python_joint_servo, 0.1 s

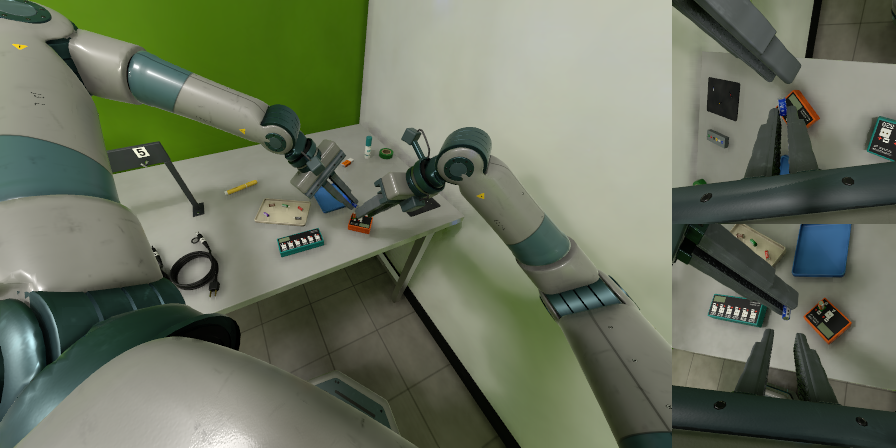R joints 64 9 -56 112 -110 90 40, 513 155 144, 5 58 -81, 76 -55 -34, 25. L joints -52 122 42 131 -94 32 -45, 538 208 136, 34 -47 -81, -81 29 -51, 9. Torso joints 647. Camera 125 38 550, 59 31 -75, 46 -89 0
right.servo_j([1.109, 0.149, -0.970, 1.949, -1.925, 1.567, 0.693])
right.gripper.move(0.025)
left.servo_j([-0.901, 2.126, 0.737, 2.285, -1.642, 0.566, -0.783])
left.gripper.move(0.009)
torso.move(0.647)

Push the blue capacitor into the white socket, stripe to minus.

right.servo_j([1.103, 0.145, -0.967, 1.939, -1.925, 1.559, 0.692])
left.gripper.move(0.000)
